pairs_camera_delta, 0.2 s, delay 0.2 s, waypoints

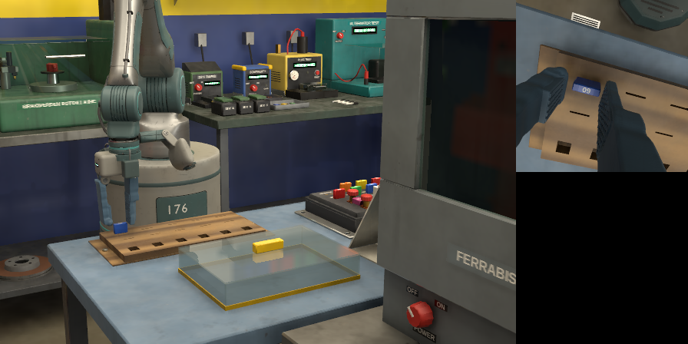R -281 99 1517, 0 97 24, 87 -12 47, 36. Base. Camera 499, 0 -97 -24

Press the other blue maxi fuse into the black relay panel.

position x=-2 y=+17 z=+4 rotation rx=+0.0 ry=+0.4 rz=+0.1 grip=-36 | base forward=-1 left=+0 turn_left=+0.0
